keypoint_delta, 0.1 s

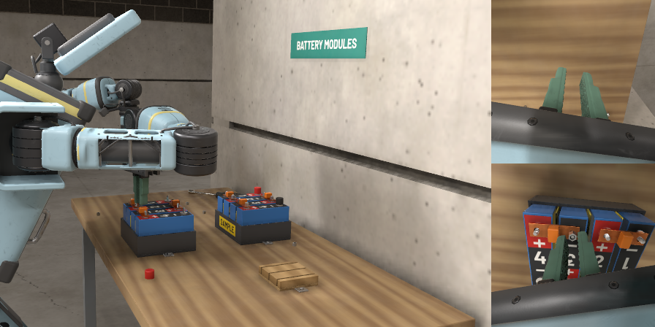R -269 360 1459, -1 100 0, -68 -1 73, 14. L -392 299 1904, 0 100 0, -14 0 99, 20. Base. Camera 495, 0 17 98, 100 -3 0

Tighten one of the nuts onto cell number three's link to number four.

R500500500509499514491499486 L500500500
